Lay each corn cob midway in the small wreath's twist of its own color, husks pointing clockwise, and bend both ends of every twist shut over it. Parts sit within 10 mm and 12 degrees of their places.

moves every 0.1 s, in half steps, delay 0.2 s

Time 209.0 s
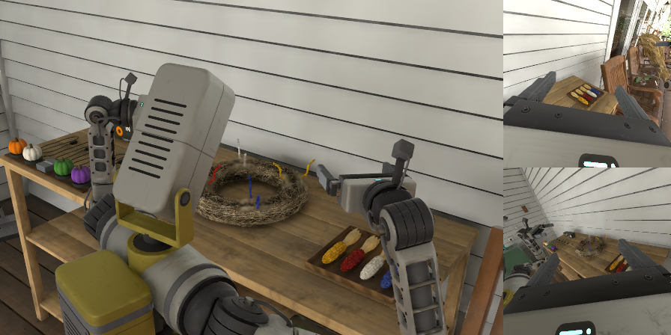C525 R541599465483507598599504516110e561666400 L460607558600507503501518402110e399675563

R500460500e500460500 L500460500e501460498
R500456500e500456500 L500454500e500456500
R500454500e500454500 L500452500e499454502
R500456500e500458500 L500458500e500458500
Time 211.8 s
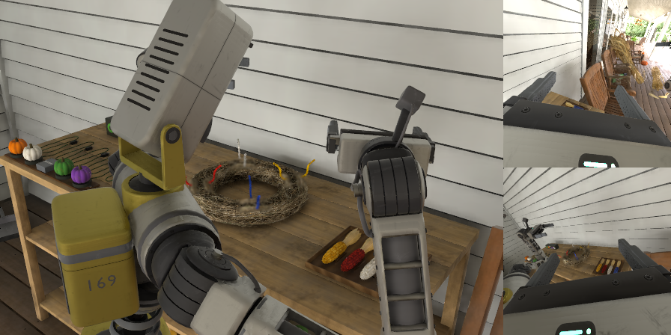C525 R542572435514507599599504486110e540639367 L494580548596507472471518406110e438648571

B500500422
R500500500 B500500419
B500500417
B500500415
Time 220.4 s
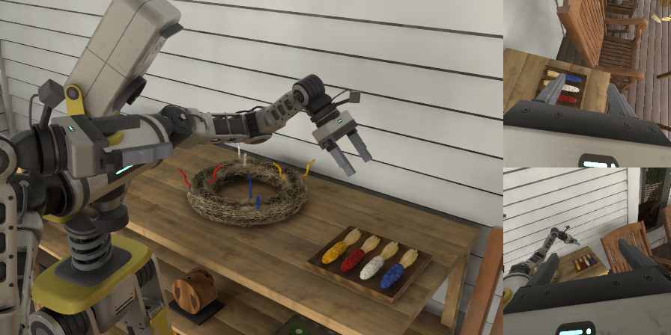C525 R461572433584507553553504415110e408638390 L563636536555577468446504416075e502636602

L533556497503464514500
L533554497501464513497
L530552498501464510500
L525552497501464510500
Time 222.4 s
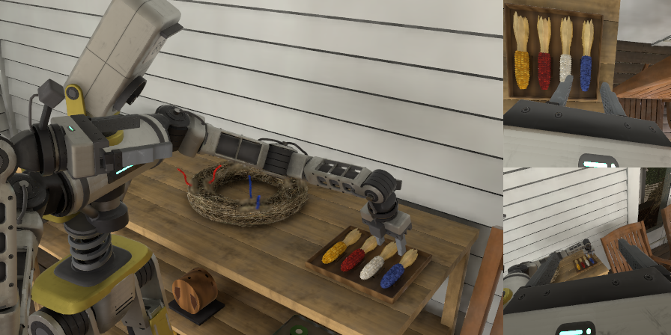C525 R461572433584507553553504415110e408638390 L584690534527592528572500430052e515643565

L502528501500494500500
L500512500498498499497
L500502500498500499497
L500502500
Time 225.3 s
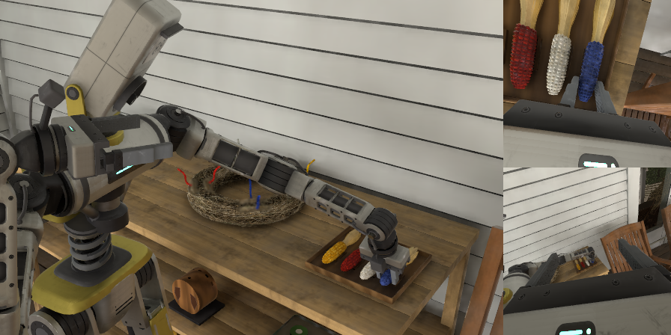C525 R461572433584507553553504415110e408638390 L585708533525592530578500437031e513649559

L495418504500526500500
L496440507500534500500
L494458510500540500500
L490462512502540501500
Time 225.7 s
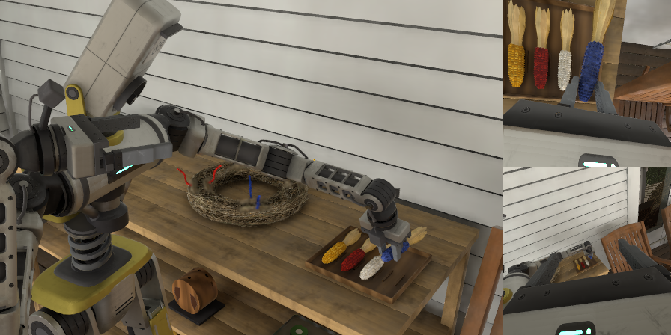C525 R461572433584507553553504415110e408638390 L584691534529592526568500427031e515644567

L486466515500540500500
L485468516499538502500
L482472522499538502500
L479476522500538500500
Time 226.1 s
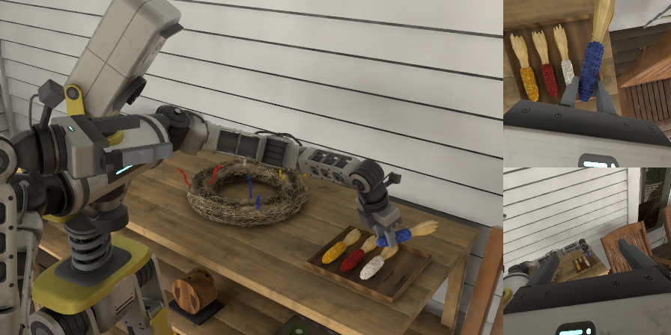C525 R461572433584507553553504415110e408638390 L581682537536592516540500408031e513640581

L475482524500540500500
L474484526500540500500
L474488526500538500500
L474492526500538500500
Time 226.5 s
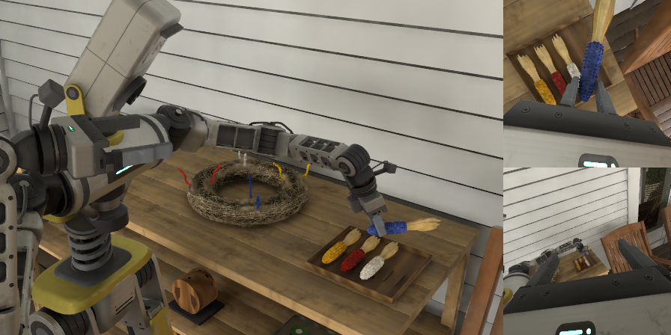C525 R461572433584507553553504415110e408638390 L577678542539592506516500401031e509638591

L473496528500540500500
L472496530500540500500
L472498530500538500500
L473500528500538500500
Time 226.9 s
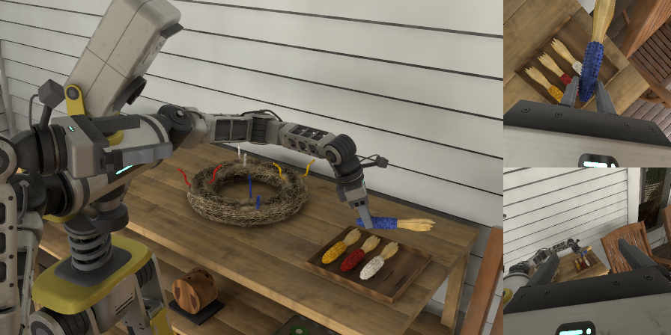C525 R461572433584507553553504415110e408638390 L571677548539592495487500401031e503633603

L472500530500540500500
L470498529499540502500
L470498529499538502500
L470500529500538500500
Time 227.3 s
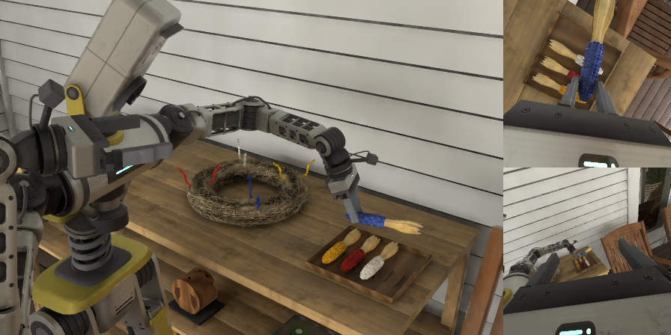C525 R461572433584507553553504415110e408638390 L565677554536592484459500409031e495626613

L469502530500540500500
L469500530500540500500
L472498530500540500500
L469500530500540500500
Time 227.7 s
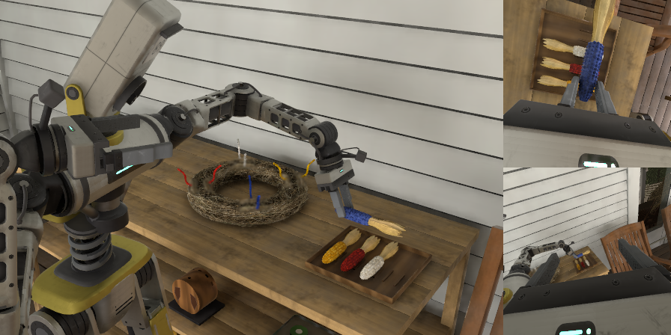C525 R461572433584507553553504415110e408638390 L558677560530592474435500424031e488617619

L469500530500540500500
L469500530500540500500
L469500530500540500500
L468500532500540500500
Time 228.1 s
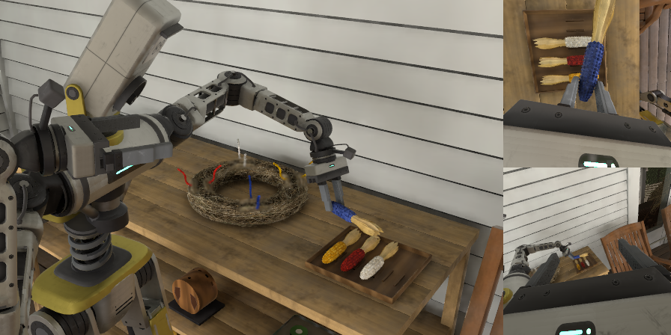C525 R461572433584507553553504415110e408638390 L552677566521592467416500446031e482610622

L468500532500540500500
L468500532500540500500
L468500532500540500500
L469500530500540500500
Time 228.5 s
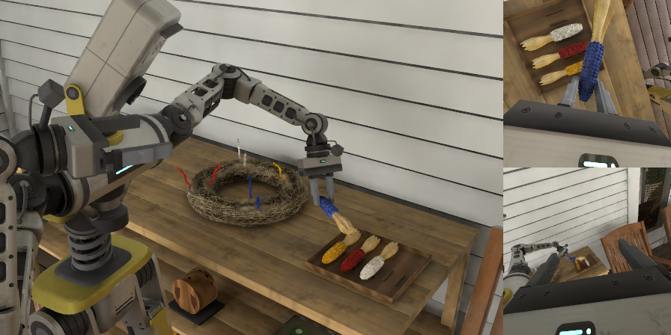C525 R461572433584507553553504415110e408638390 L545677573511592462404500473031e478605624

L468500532500540500500
L468500532500540500500
L467500534500540500500
L467498534500540500500
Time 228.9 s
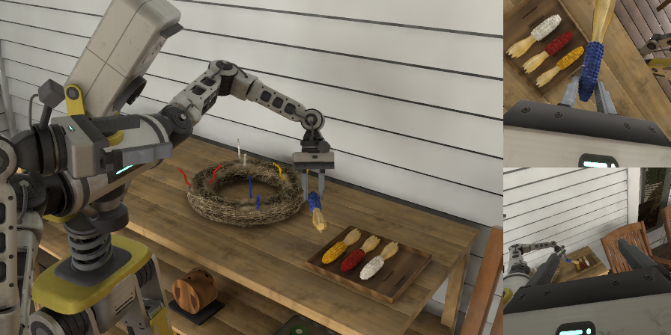C525 R461572433584507553553504415110e408638390 L538677580499592460400500502031e475603624

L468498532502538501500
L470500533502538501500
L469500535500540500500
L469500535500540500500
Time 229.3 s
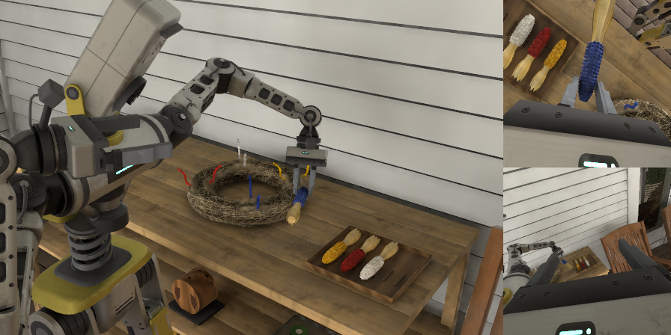C525 R461572433584507553553504415110e408638390 L531677588487592463406500533031e473601625

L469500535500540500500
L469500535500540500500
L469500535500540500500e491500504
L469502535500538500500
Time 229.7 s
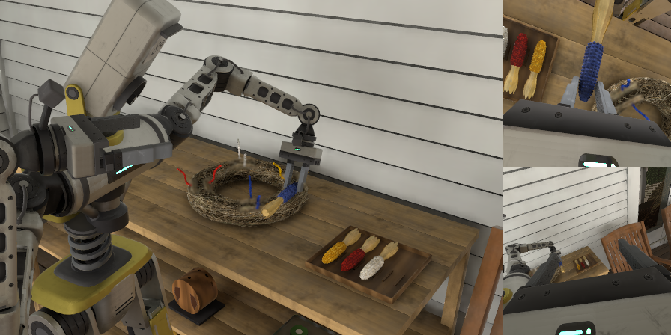C525 R461572433584507553553504415110e408638390 L524677595477592468420500560020e471599625

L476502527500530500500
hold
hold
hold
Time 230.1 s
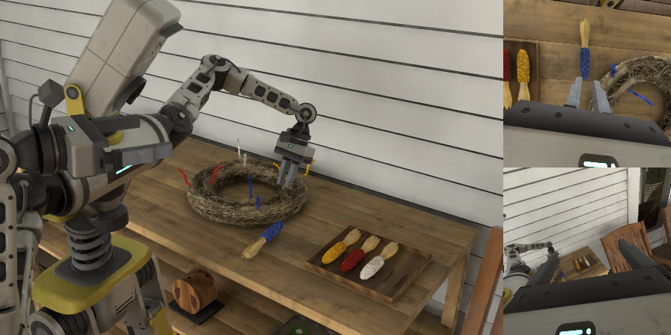C525 R461572433584507553553504415110e408638390 L520677600471592474434501575020e470599626

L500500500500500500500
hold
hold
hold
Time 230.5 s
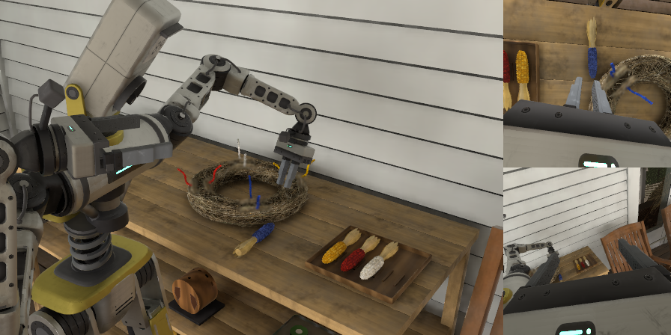C525 R461572433584507553553504415110e408638390 L520677600471592474434501575020e470599626

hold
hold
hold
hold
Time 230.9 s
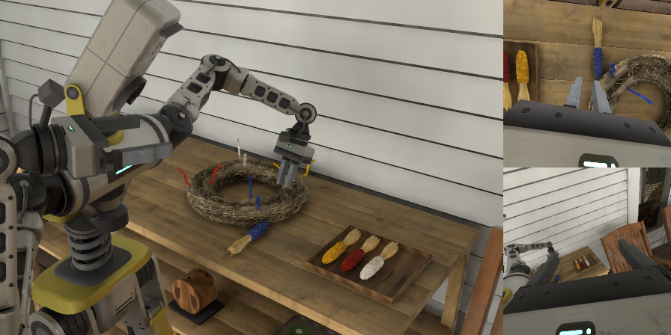C525 R461572433584507553553504415110e408638390 L520677600471592474434501575020e470599626

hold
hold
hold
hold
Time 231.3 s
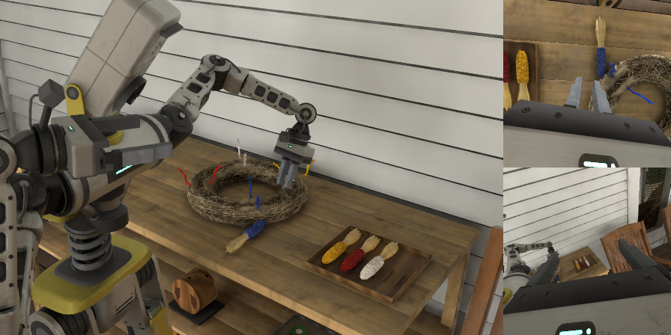C525 R461572433584507553553504415110e408638390 L520677600471592474434501575020e470599626

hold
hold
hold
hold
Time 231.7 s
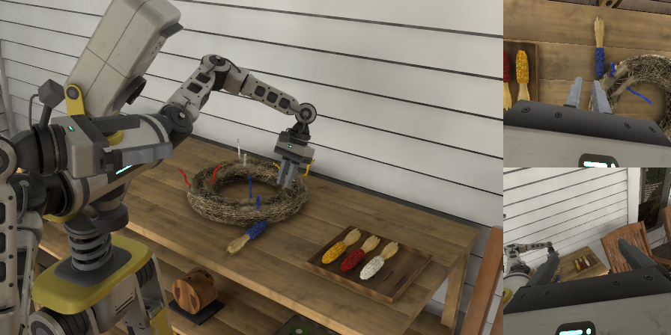C525 R461572433584507553553504415110e408638390 L520677600471592474434501575020e470599626

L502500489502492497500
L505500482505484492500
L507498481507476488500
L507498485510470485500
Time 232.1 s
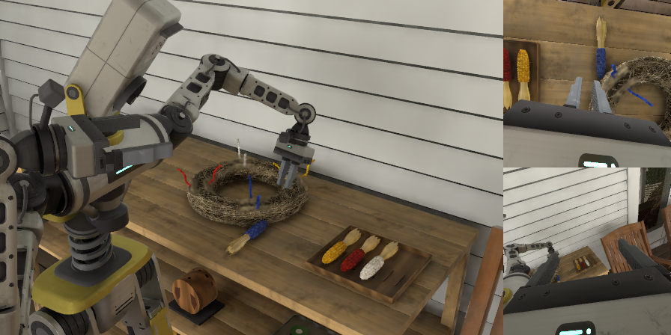C525 R461572433584507553553504415110e408638390 L520677598475593474430501571020e468598626

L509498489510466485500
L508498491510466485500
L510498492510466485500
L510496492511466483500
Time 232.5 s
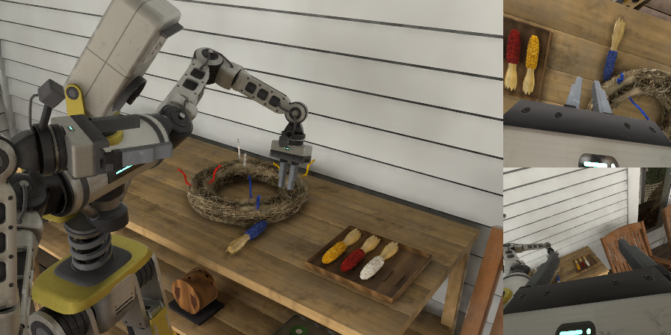C525 R461572433584507553553504415110e408638390 L522677596489596476417504555020e465594626

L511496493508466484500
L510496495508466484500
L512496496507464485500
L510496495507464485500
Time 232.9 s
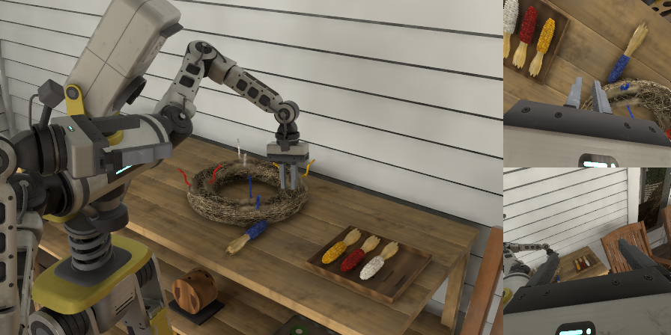C525 R461572433584507553553504415110e408638390 L524676594506598482407512534020e460589625

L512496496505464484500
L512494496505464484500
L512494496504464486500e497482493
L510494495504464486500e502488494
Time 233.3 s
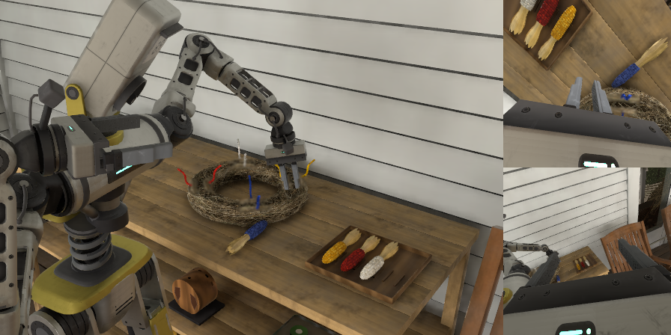C525 R461572433584507553553504415110e408638390 L526675594521597490403521509020e459584623

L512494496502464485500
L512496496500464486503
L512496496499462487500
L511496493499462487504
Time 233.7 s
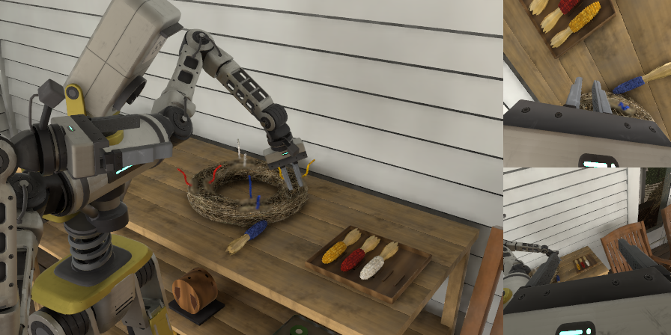C525 R461572433584507553553504415110e408638390 L529674593532595500406532485020e459581622

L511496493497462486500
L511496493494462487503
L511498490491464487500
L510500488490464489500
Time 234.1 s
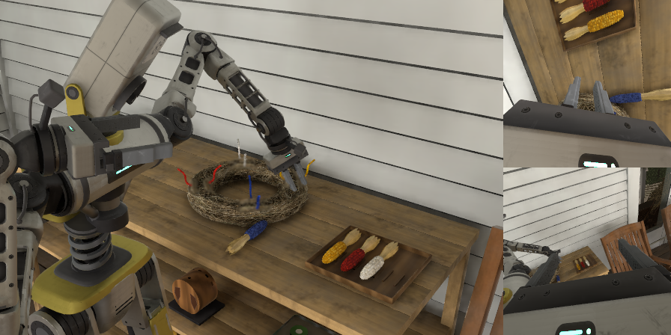C525 R461572433584507553553504415110e408638390 L531673591540591508417540460028e461582622

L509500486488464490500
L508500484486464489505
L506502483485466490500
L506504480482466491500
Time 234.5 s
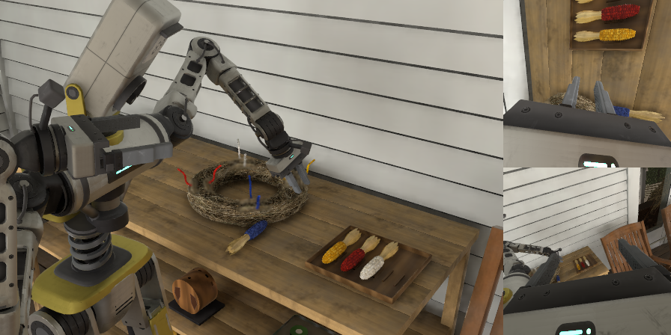C525 R461572433584507553553504415110e408638390 L533673588545588512437541434033e463588624

L502504478481466493500
L501504477480468494505
L500506474477468495500
L498506470477468495503
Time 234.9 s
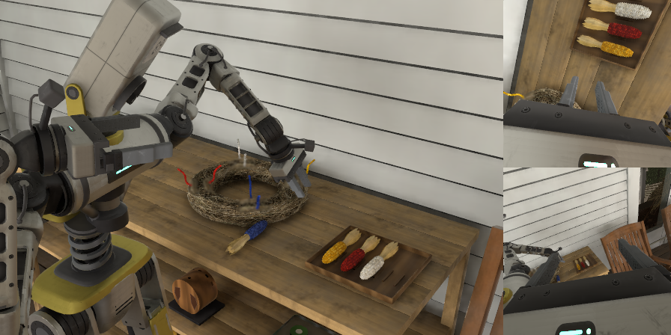C525 R461572433584507553553504415110e408638390 L534673584547587512455535418038e465591625

L497506467477468495500
L495506466479468496503
L493508462479468496500
L491508461478470498503
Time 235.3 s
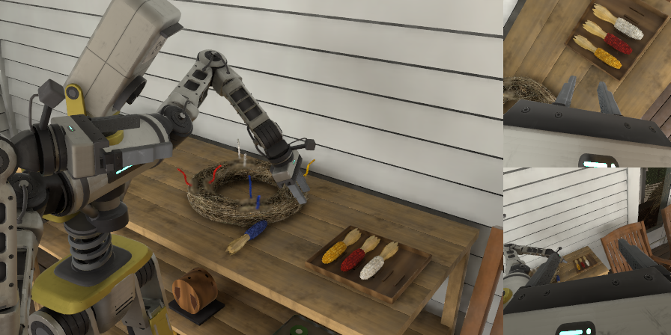C525 R461572433584507553553504415110e408638390 L533675578548587508477521405044e467596626

L489508458478468498500
L487506454478468501503
L485502448480468502500
L483500444482466503500
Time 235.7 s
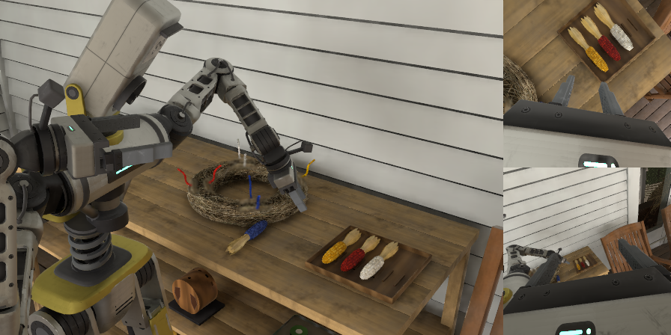C525 R461572433584507553553504415110e408638390 L531676569548588505500506400050e472601625

L478498437483464504500
L477500431489464507500
L477502428496464510500
L478504430504466512500
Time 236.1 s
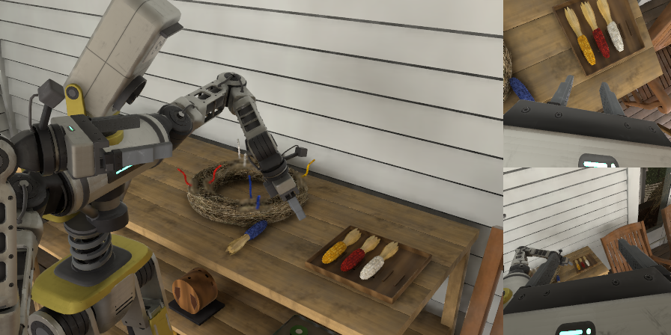C525 R461572433584507553553504415110e408638390 L527676557544590506525494403050e481611623

L485504438508476510500
L490502451508488505500
L495500473
hold
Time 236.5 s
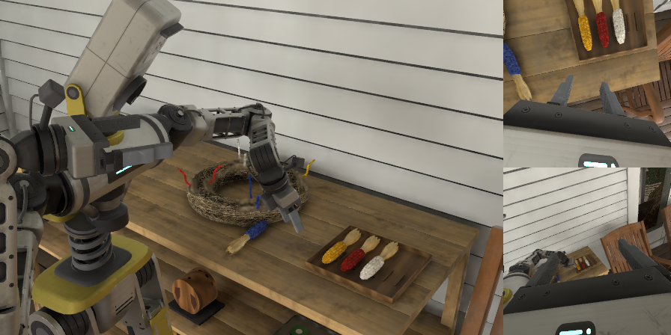C525 R461572433585507553553504415110e408638390 L523677543535592516545499411050e499629608

L500500500500500500500
hold
B500500501
B500500508
B500500521
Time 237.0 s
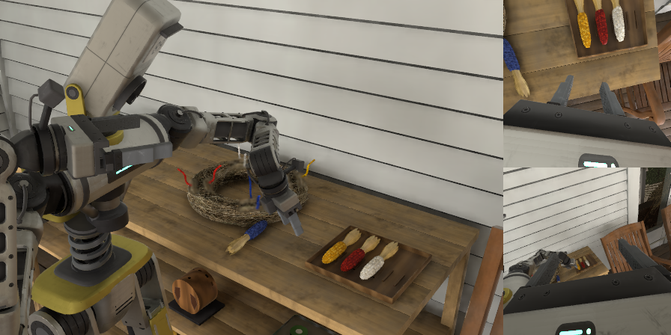C525 R461572433584507553553504415110e408638390 L523677541535592518546500411050e502633603

L501502503 B500500536
B500500550
R502500501 L499500502 B500500561
R502500501 L499500502500498500500 B500500569
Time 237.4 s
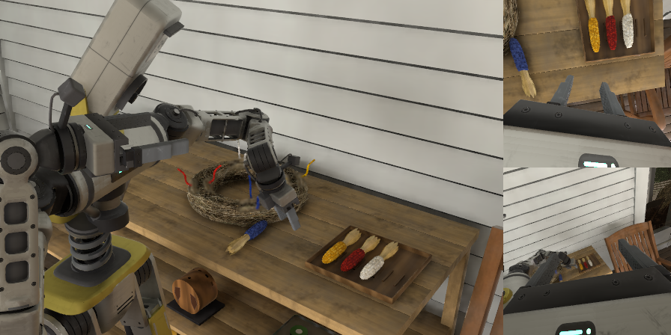C525 R467572437580507559559504419110e415638391 L521677549534592520552500415050e497633608

L499500502 B500500573
R501500503 B500500574
B500500571
B500500564
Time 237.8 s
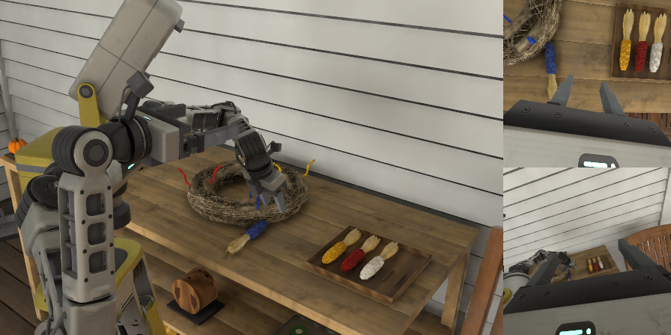C525 R482572451566507574574504433110e439638394 L511677572528592527569500428050e477633624

B500500555
R499500497 B500500543
L501500498 B500500529
R499500497 B500500514
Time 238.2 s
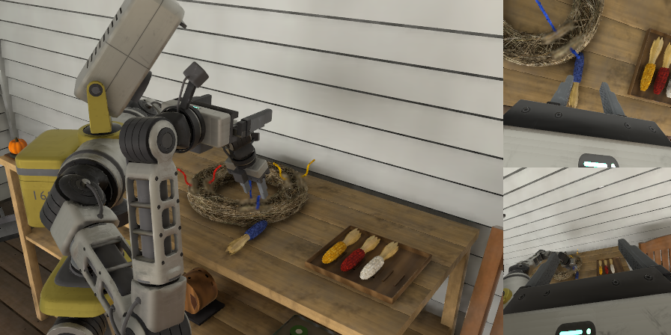C525 R492572466552507585585504448110e462638402 L499677589523592532581500441050e455633635

R499500497 L502500497500502500500
hold
hold
R500500500
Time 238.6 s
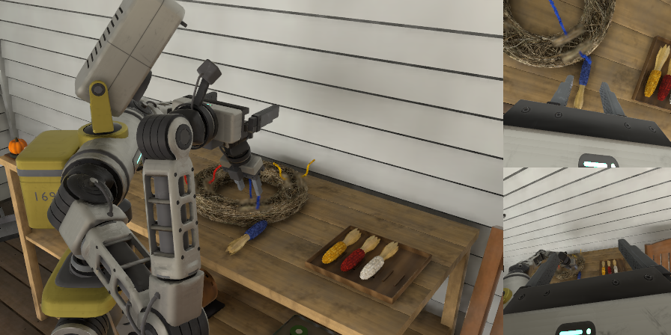C525 R494572468549507587587504451110e468638405 L496677592522592532583500444050e448633637

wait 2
L499524502
L498550503
L497576505
L498592503
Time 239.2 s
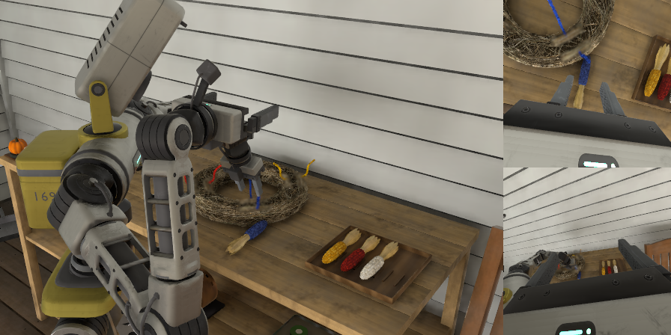C525 R494572468549507587587504451110e468638405 L496679592522592532583500444050e448634637

L499600502
L500598500
L498580499
L498560499
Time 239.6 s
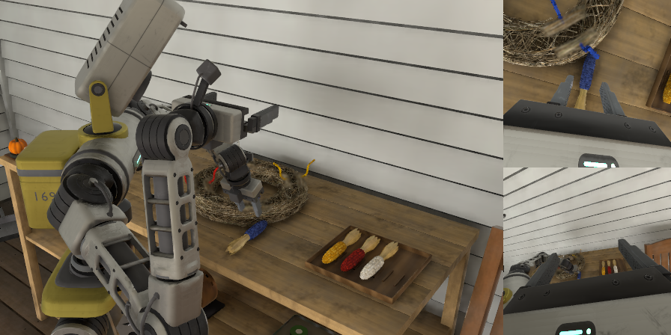C525 R494572468549507587587504451110e468638405 L496697593522592532583500444050e446639636

L500540500
L500526500
L500516500
L500510500
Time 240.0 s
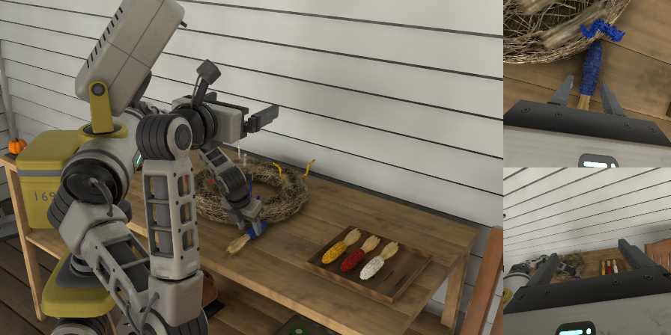C525 R494572468549507587587504451110e468638405 L496711593522592532583500444050e445644634

hold
hold
L501500498500500500470
hold
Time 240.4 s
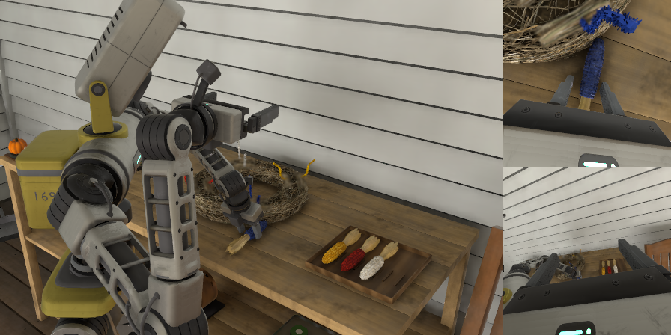C525 R494572468549507587587504451110e468638405 L496713593522592532583500444050e445645634

hold
hold
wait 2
L500476496500502500500
L500450488500504500500
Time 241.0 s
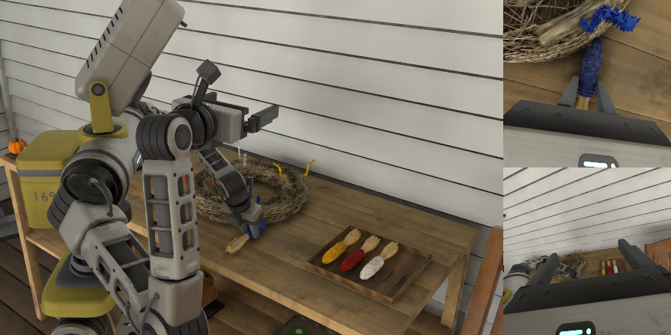C525 R494572468549507587587504451110e468638405 L496713593522592532583500444032e445645634

L502426482500516500500
L503412476500528500500
L504404474500534500500e510460511
L503404476500536500500
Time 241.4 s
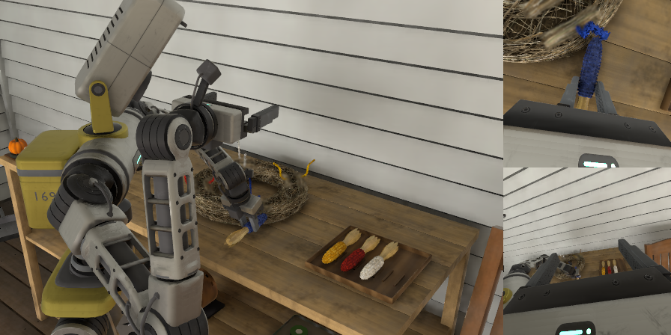C525 R494572468549507587587504451110e468638405 L496704591524592531580500439032e446643635

L503406483502536501500
L500412496502536501500
L496438533500536500500
L491470567498536499500
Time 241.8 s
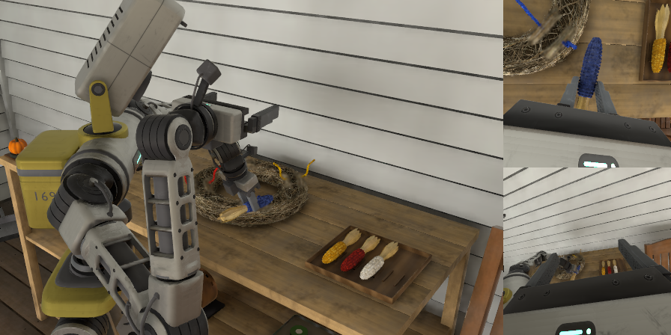C525 R494572468549507587587504451110e468638405 L497684586531592524561500421032e447635637

L487498589499536502500
L487514591500538500500
L488520590500536500500
L488518587500532500500
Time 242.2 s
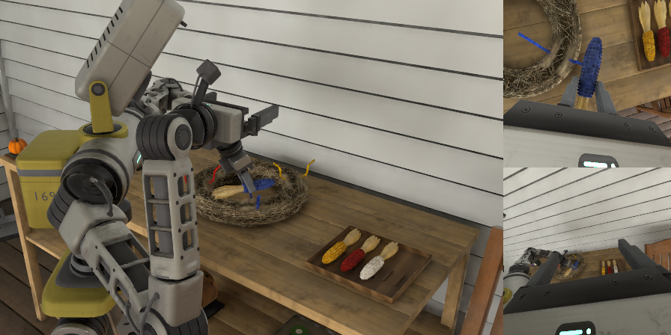C525 R494571468549507587587504451110e468638405 L495676600536592514535500406032e423613644

L491514570500524500500
L494510551501514498500
L497506527
L499504509
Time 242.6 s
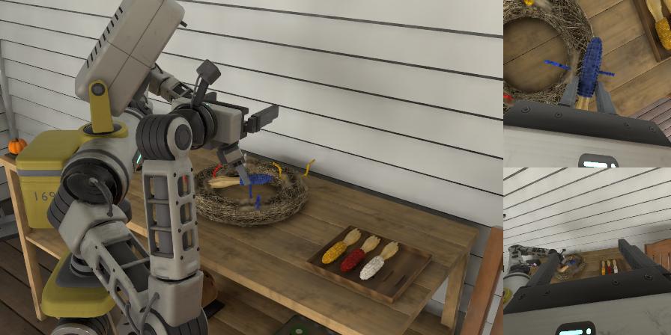C525 R494572468549507587587504451110e468638405 L493680616538592506515500401032e411601642

hold
L499502497
hold
hold
